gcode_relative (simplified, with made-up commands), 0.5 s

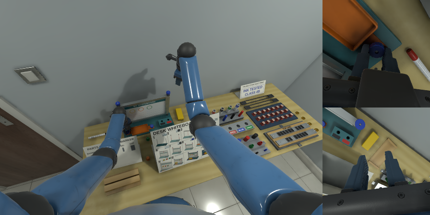R 718 -107 395, 29 0 -96, 84 -48 26, 33. L 586 247 39, 0 0 -100, -78 63 0, 27. Base. Head 0 52. Camera 106 0 918, 62 0 -78, 0 -100 0

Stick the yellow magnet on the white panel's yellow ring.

T2 G91 G1 X0.1 Y-0.3 Z0.0 A0.1 B0.0 C2.3 S41.6
